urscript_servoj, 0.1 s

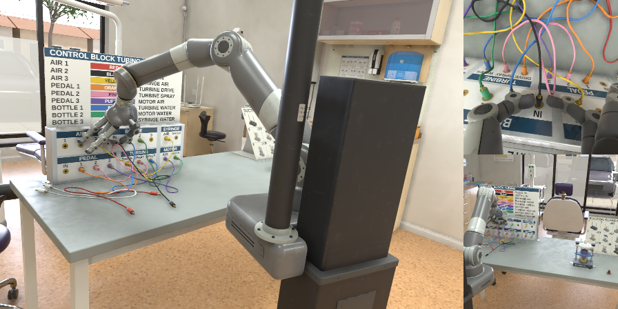R joints -21 42 19 71 -44 57 -80, 730 371 983, 39 8 -92, -36 93 -8, 18, tips 0 -21 158, 30 125 157, 0 20 160, -30 126 156. Torso joints 692. Base. Camera -573 540 1283, 87 -44 -24, -43 -90 10
servoj([-0.3604, 0.7298, 0.3309, 1.2438, -0.7596, 0.9995, -1.3910])
rq_move(226)
set_thumb([0.000, -0.021, 0.158])
set_index([0.030, 0.125, 0.157])
set_middle([0.000, 0.020, 0.160])
set_ring([-0.030, 0.126, 0.156])
set_torso([0.692])
set_base([0.000, 0.000, 0.0000])

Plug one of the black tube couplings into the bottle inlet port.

servoj([-0.3646, 0.6925, 0.3237, 1.2715, -0.7545, 1.0120, -1.3520])
set_index([0.030, 0.125, 0.156])
set_middle([0.000, 0.019, 0.160])
set_ring([-0.030, 0.121, 0.159])
set_base([0.000, 0.000, -0.0001])
